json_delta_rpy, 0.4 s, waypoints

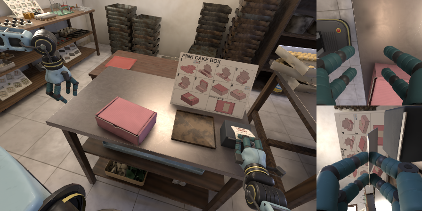R 519 -505 1000, 98 6 -17, -17 0 -99, 0, tips 19 -6 130, 19 5 130, -19 5 131, -19 -5 131. L 450 232 1021, 0 0 -100, 100 -2 0, 39, tips 19 27 132, 19 -27 131, -19 -27 131, -19 27 131. Base. Camera 76 -277 1447, 73 19 -66, 32 -94 8

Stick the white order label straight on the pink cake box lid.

{"right": {"position": {"x": -3.7, "y": 117.2, "z": 3.6}, "rotation": {"roll": -0.2, "pitch": 1.6, "yaw": -2.5}, "thumb": {"thumb_x": 0.0, "thumb_y": 10.1, "thumb_z": -5.0}, "index": {"index_x": 0.0, "index_y": -18.0, "index_z": -10.0}, "middle": {"middle_x": 0.0, "middle_y": -22.6, "middle_z": -13.6}, "ring": {"ring_x": 0.0, "ring_y": 23.9, "ring_z": -14.9}}, "left": {"position": {"x": 74.9, "y": -97.0, "z": -0.6}, "rotation": {"roll": -0.1, "pitch": 0.1, "yaw": -3.8}, "thumb": {"thumb_x": 0.0, "thumb_y": -0.2, "thumb_z": 0.0}, "index": {"index_x": 0.0, "index_y": 1.1, "index_z": -0.1}, "middle": {"middle_x": 0.0, "middle_y": 0.2, "middle_z": 0.0}, "ring": {"ring_x": 0.0, "ring_y": -0.5, "ring_z": -0.1}}, "base": {"forward": 0.1, "left": 0.0, "turn_left": 0.0}}
